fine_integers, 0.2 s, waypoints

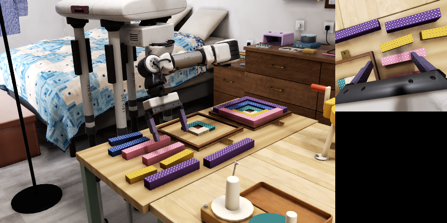R 633 -373 934, 44 -8 -90, -18 -98 0, 105. Camera 1337 -1129 1391, -64 68 -35, 74 68 -4
63316,-37279,93400,30104,-2706,7017,10526

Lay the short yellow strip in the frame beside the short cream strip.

64436,-42968,93196,30325,-1997,6898,10525
